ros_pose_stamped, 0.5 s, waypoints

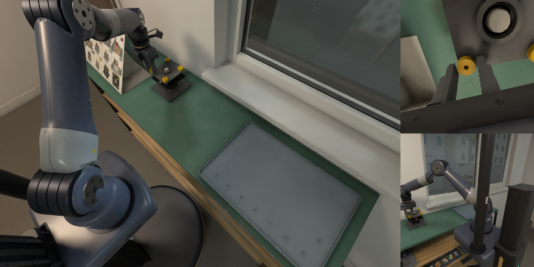R 513 373 121, 0 0 -100, 10 -99 0, 30. Base. Camera 208 -304 691, 32 40 -86, 70 -71 -7
pose: {position: {x: 0.5135, y: 0.3730, z: 0.1213}, orientation: {x: 0.999, y: 0.051, z: 0.000, w: 0.002}}
gripper: {position: 0.0297}
base: {forward: 0.0000, left: 0.0000, turn_left: 0.000}

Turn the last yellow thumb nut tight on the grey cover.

pose: {position: {x: 0.5147, y: 0.3701, z: 0.1212}, orientation: {x: 0.861, y: 0.509, z: -0.001, w: 0.002}}
base: {forward: 0.0000, left: -0.0001, turn_left: 0.000}
